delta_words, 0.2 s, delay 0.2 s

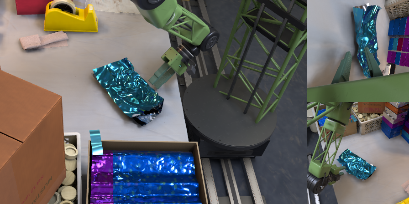R 131 1039 1014, -62 63 -47, -50 -78 -38, 36. Base. Camera 1821, 9 74 67, 99 -13 0

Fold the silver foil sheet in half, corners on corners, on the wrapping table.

R left 21 down 7 near 12 tipnear 1 tipleft 1 B500500500
